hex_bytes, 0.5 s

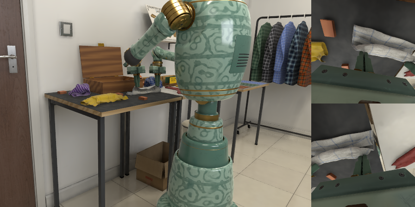R 22 233 1628, 3 99 -16, 77 8 63, 2. L -106 229 1525, 11 99 -5, 75 -5 66, 2. Base. Camera 1094, 1 22 98, 100 -4 0

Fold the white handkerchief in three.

5FD83A85484696C781F865A183588981595F79DF8B800800800
